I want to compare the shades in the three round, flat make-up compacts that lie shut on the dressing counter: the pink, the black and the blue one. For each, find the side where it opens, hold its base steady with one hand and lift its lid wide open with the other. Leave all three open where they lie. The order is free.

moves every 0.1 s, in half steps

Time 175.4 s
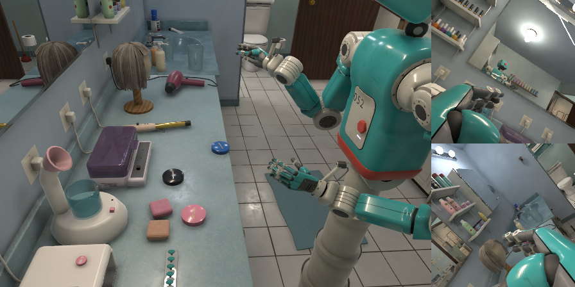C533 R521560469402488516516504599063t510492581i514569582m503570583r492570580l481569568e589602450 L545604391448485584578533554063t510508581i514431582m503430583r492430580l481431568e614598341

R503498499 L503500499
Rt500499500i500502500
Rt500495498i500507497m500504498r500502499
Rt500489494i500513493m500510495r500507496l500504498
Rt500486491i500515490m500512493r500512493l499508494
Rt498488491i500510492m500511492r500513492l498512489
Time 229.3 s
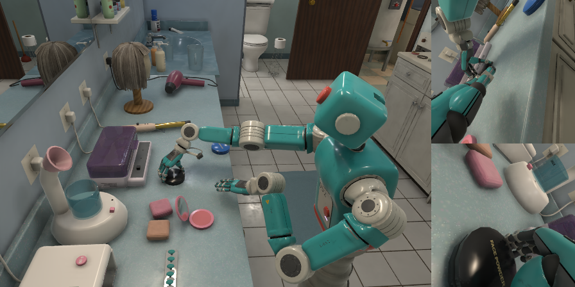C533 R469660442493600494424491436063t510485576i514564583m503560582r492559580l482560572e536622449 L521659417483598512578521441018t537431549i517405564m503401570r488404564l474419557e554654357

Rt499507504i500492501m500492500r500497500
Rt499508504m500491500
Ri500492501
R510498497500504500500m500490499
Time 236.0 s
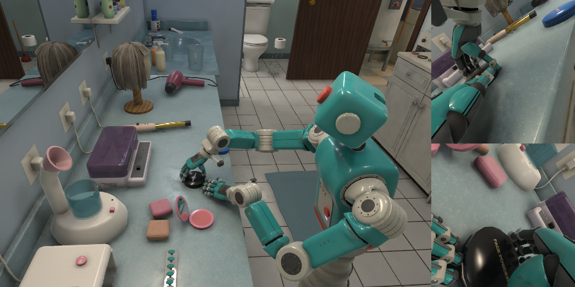C533 R488660439497600496405496470063t506493581i513569582m500565582r490561580l482558572e552640469 L512666427499590543583525450019t537431549i517405564m502399568r488404564l474419557e555655360

Rr501493500 Lm496496494
Rt507531501m502480498 L503502499m497496494
Lm498496493
Lm499497495
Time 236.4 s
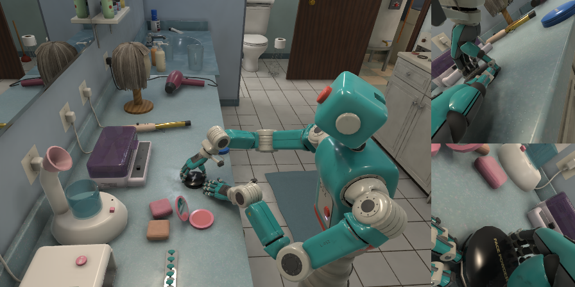C533 R488660439497600496405496470063t507493581i512569582m500565582r490560580l482558572e552640469 L512666427499590543583525449020t537431549i517405564m501398566r488404564l474419557e555655359

Rt505531501m503480498 Lm499497496
hold
Lm500497496
Rt504531501 L500502500496502498500m500497497l499499499
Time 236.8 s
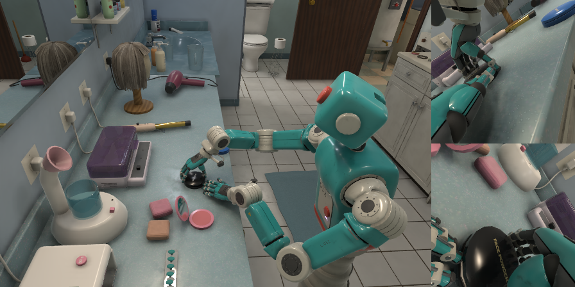C533 R488660439497600496405496470063t506493581i512568582m501565582r490560580l482558572e552640469 L512666427499590543583525449020t537431549i517405564m501398566r488404564l474419557e555655359

R507498494500498496500 L500502500491502501500
R506496496499498493500 L499504497487500505500m500497497
R506496496499500493500 L499504497484500507500l500499498
R506496496499500493500 L501504498480502507500m499498497
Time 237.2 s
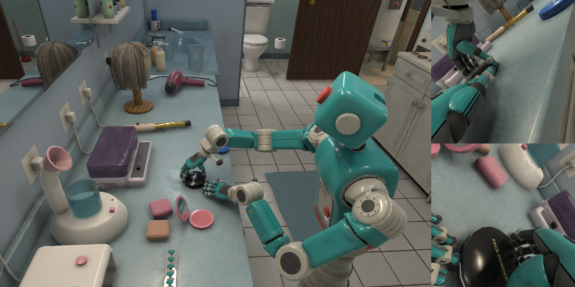C533 R488659439500600495405499470063t505493581i513568582m501565582r490560580l482558572e551639468 L512667426495593536582525448020t537431549i517405564m503398566r488404564l473419556e555655360

R507496494499500491500t503530501i501473501 L500502496477502510500
R505496493497498490500 L500504496474502511500m499498497l500499499
R504496495498498488500 L500504496476502512500
R504494495497500486500 L499504497478500511500m498499499
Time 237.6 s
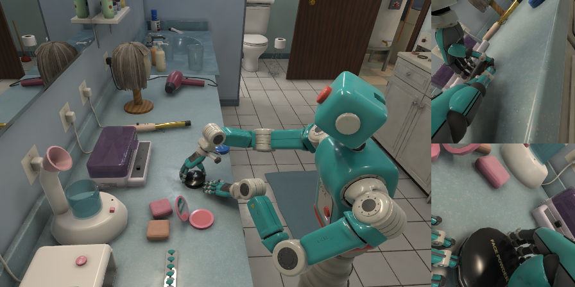C533 R488659439508599494405505469063t504493580i514568582m501565582r490560580l482558572e550638467 L511667425485597520579524443020t537431549i517405564m504397565r488404564l474418556e553653361

R504492495498500484500 L497504497484500508500m498499499
R503494497497500481500 L499502497488500504500m498500500
R503496497498500480500t507530502 L499502497
R503496497498500484500 L501502498496500498500
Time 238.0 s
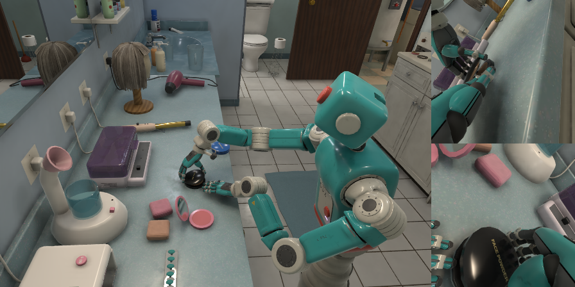C533 R488657439520598491406516469063t504492580i514568582m502565582r490559580l482558572e546636464 L511668424481597514578524442020t537431549i517405564m503398566r488404564l474418555e553653362

R504496495 L501502498m498499498
Lm498499499
hold
Lm498500500
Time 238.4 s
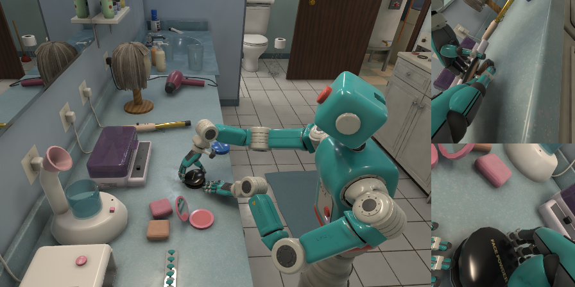C533 R488657439521597491406518469063t505492580i514567582m502565582r490559580l482558572e545635463 L511668424480597514578524442020t537431549i517405564m503398566r488404564l474418555e553653361

R506498496499498497500
R506498496499498493500 L503500497497500497500
R503496497498500488500 L507498494496500494500
R504496495500500489500t506531502i498475501 L509494493496500494500
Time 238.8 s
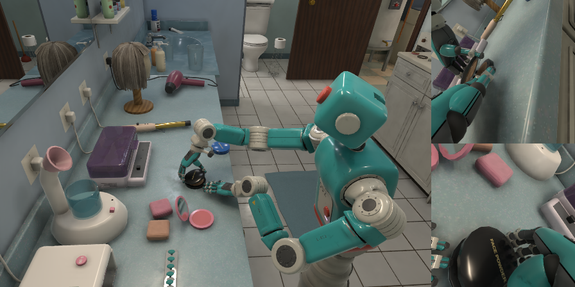C533 R488657439526596490408522469063t507491580i515566583m502563583r491558580l482558572e544634462 L511667424482597513578522442020t537431549i517405564m502398566r488404564l474418555e552653361

R504496495499500493500 L509490493496500494500
L506482496496500494500m499501501
Rt500532501i499477500m501483498r501497500 L500478500496500494500m501501501
Rt498532501m501484498 L491482507496500494500
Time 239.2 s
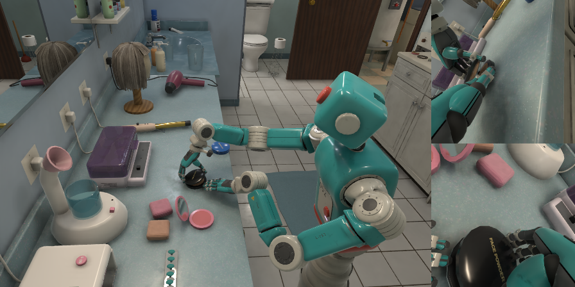C533 R488657439529595489408524469063t509491580i513566583m502563583r491557580l482558572e544633461 L512664424486598510579518441018t537431549i517405564m501400569r488404564l474418555e551651362

R504498500501500498500t497531501 L484490513494500493500e477470519
R505496498500500496500 L485500511496500494500m501497497e480472511
R503496497499500493500 L492508503498500495500e487482505
R501494498500500489500t499531501m501482498 L500510500499500497500
